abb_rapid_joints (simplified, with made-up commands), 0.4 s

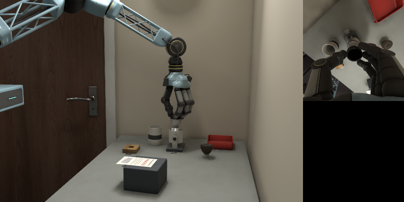R joints -51 56 -35 75 34 58 50, 761 419 999, 1 0 -100, 77 -64 1, 44, tips 0 -31 175, 30 22 176, 0 36 179, -30 23 176. Torso joints 596. Camera 858 -1001 1272, -14 98 -15, 99 14 0
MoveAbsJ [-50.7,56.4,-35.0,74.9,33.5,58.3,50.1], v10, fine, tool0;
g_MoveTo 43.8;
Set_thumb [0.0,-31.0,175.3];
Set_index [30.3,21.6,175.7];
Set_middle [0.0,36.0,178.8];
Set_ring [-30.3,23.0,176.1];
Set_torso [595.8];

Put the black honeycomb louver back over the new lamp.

MoveAbsJ [-50.6,56.4,-34.9,74.8,33.6,58.4,50.1], v10, fine, tool0;
g_MoveTo 47.0;
Set_thumb [0.0,-33.1,175.4];
Set_index [30.3,23.6,175.7];
Set_middle [0.0,37.0,178.8];
Set_ring [-30.3,24.0,176.1];
